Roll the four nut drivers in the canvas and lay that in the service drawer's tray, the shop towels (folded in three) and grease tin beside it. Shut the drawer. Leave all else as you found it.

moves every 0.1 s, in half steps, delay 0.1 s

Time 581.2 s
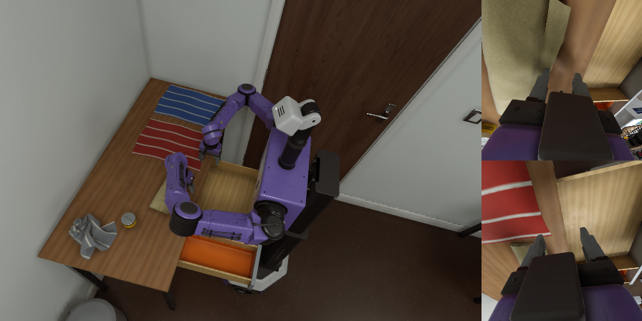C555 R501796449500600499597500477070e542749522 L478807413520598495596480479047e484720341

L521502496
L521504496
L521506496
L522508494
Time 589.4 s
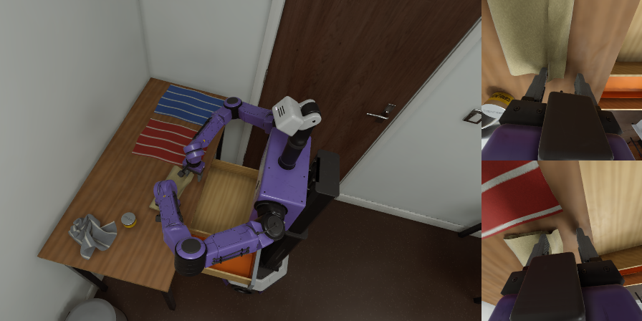C555 R484810433500600500592500460056e526757505 L461809383500600500592500460056e491722311

R514498495 L514500495
R513498493 L512500494
R512500494 L512500494
R509500495 L509498495
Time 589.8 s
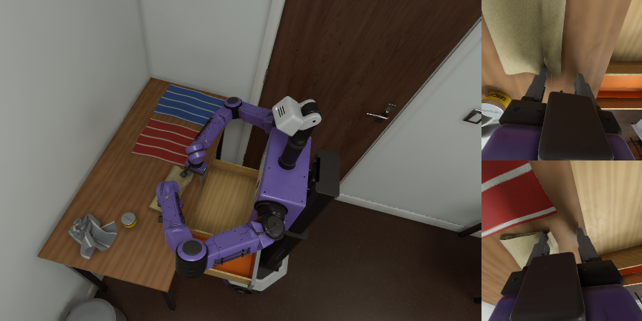C555 R486810432500600500592500460056e526757505 L463809382500600500592500460056e492721310

R507500498 L507498498
hold
hold
hold
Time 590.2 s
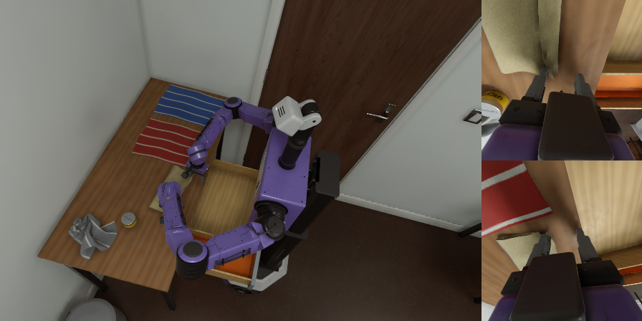C555 R487810431500600500592500460056e527757505 L465809381500600500592500460056e492721309

L500500500
hold
R499500502500500500494 L497500500500500500494
R496500502 L495500503
R492500504500500500494 L492500504500500500494
R489500504 L491500505
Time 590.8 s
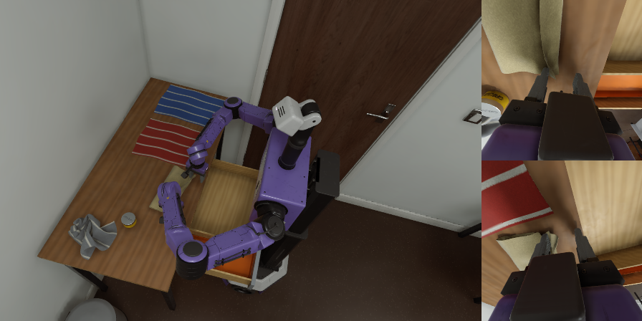C555 R487810432500600500592500460050e527757505 L464809381501600500592500460050e492721309

R489500504500500500494 L489500504500500500494
R489500504 L489500504e495508506
R489500504500500500494 L489500504500500500494
R489500504 L489500504
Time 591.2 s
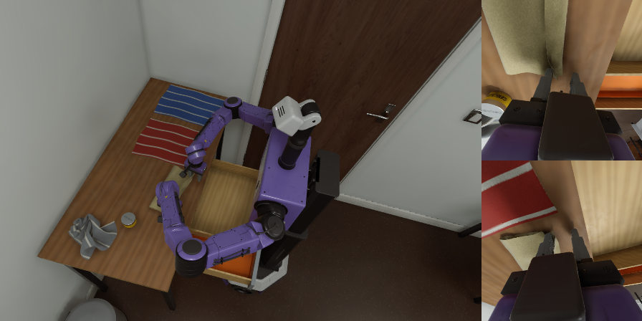C555 R485810432500600500592500460038e526757505 L462809382501600500592500460038e491721311

R489500504500500500494 L489500504500500500494
R491500505 L491500505
R491500505500500500494 L491500505500500500494
R492500504 L492498504
